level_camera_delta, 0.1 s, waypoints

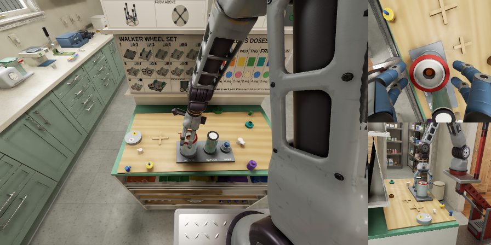R 21 508 388, -13 99 -1, 25 4 97, 90, tips 19 -53 147, 18 53 147, -18 53 146, -18 -54 147. Base. Head 0 47. Camera 657, 0 73 68, 100 0 0

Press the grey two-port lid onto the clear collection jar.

R501499499501501499501t500500500i500500500m500500500r500501500 E500499
